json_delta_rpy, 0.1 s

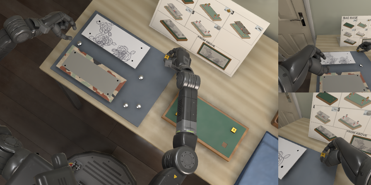R 697 32 36, -5 58 -81, 99 13 3, 5, tips 15 33 124, 15 60 126, 6 44 68, -10 40 60, -21 40 55. L 508 359 210, 16 -55 -82, -96 -27 0, 15, tips 15 -25 124, 15 -68 126, 7 -44 74, -10 -40 66, -21 -39 60. Base. Camera 165 -166 1498, 22 14 -97, 57 -82 1

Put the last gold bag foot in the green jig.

{"right": {"position": {"x": -6.6, "y": -15.7, "z": 8.7}, "rotation": {"roll": -0.3, "pitch": 0.4, "yaw": 0.0}, "grip": 0.00, "thumb": {"thumb_x": -0.3, "thumb_y": -1.0, "thumb_z": 0.0}, "index": {"index_x": 0.0, "index_y": 1.0, "index_z": 0.1}, "middle": {"middle_x": 0.0, "middle_y": 0.1, "middle_z": -1.7}, "ring": {"ring_x": 0.1, "ring_y": 0.8, "ring_z": -1.5}, "little": {"little_x": -0.3, "little_y": 1.0, "little_z": -0.7}}, "left": {"position": {"x": -0.5, "y": 0.0, "z": 0.4}}}
